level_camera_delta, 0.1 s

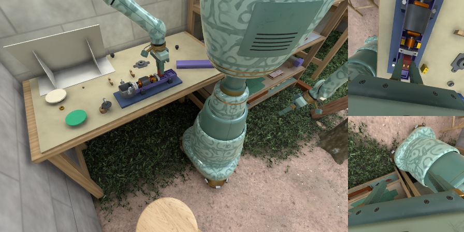R 632 764 663, -45 89 10, -76 -32 -56, 110. L -76 548 759, 0 100 0, -54 0 84, 19. Base. Camera 1408, -1 77 64, 100 1 0

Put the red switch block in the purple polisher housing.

R500500500 L501501501500500500494 B500500500
